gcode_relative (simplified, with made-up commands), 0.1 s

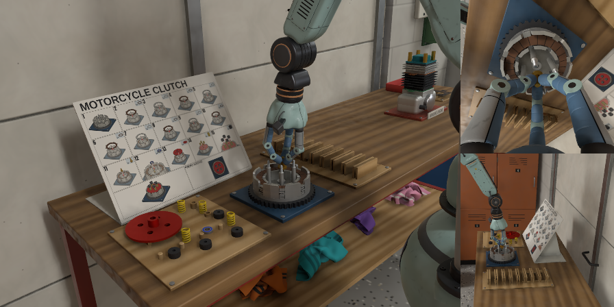R 425 1 945, 14 -1 -99, 99 -2 14, 5, tips 0 -10 146, 9 5 146, -10 6 145. Base. Camera -214 694 1334, 72 -59 -37, -65 -75 -6

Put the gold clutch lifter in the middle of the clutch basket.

G91 G1 X-0.2 Y0.3 Z-2.2 A0.0 B0.0 C0.0 S0.0
